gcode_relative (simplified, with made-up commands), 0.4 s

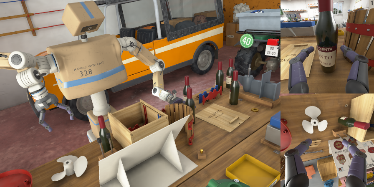R 373 -299 291, 6 21 -98, 15 97 21, 86, tips 0 -51 146, 0 51 147. L 442 406 94, 100 0 -7, 0 -100 0, 74, tips 0 46 146, 0 -45 147. Base. Camera 1227 -341 730, -80 44 -42, 53 84 -14

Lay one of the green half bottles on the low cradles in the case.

T1 G91 G1 X-0.4 Y0.0 Z0.1 A0.0 B0.0 C0.0 S86.1
T2 G91 G1 X5.5 Y-0.3 Z0.2 A0.0 B0.0 C0.0 S51.4
T2 M100 (thumb) 0.0 -10.0 -0.4
T2 M100 (index) 0.0 14.1 -1.2
